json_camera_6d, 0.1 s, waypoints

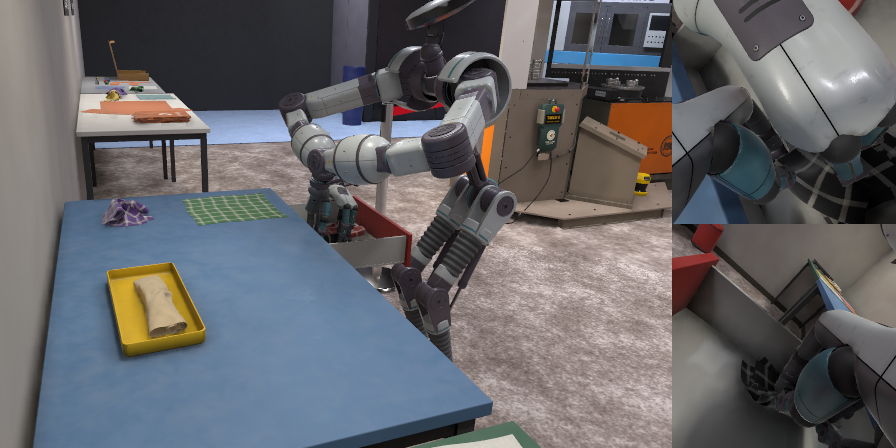R 24 39 1866, -10 99 3, 36 6 -93, 0, tips 18 49 152, 26 66 154, 6 67 155. L -54 45 1834, 1 99 -15, 35 -14 -92, 0, tips 22 -49 152, 27 -69 154, 5 -66 153. Base. Camera 1433, 4 -94 -33
{"right": {"position": [0.024, 0.039, 1.866], "rotation": [0.927, 0.082, 0.367, 0.363, 0.065, -0.930], "gripper": 0.000, "thumb": [0.018, 0.049, 0.152], "index": [0.026, 0.066, 0.154], "middle": [0.006, 0.067, 0.155]}, "left": {"position": [-0.054, 0.045, 1.834], "rotation": [0.935, 0.048, 0.351, 0.354, -0.144, -0.924], "gripper": 0.000, "thumb": [0.022, -0.049, 0.152], "index": [0.027, -0.069, 0.154], "middle": [0.005, -0.066, 0.153]}, "base": [0.000, 0.000, 0.000]}

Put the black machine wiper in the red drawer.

{"right": {"position": [0.017, 0.045, 1.884], "rotation": [0.925, 0.074, 0.374, 0.367, 0.089, -0.926], "gripper": 0.000, "thumb": [0.025, 0.077, 0.140], "index": [0.029, 0.047, 0.145], "middle": [0.007, 0.058, 0.149]}, "left": {"position": [-0.061, 0.052, 1.854], "rotation": [0.934, 0.057, 0.353, 0.358, -0.105, -0.928], "gripper": 0.000, "thumb": [0.025, -0.075, 0.140], "index": [0.029, -0.049, 0.146], "middle": [0.006, -0.058, 0.149]}, "base": [0.000, 0.001, 0.000]}
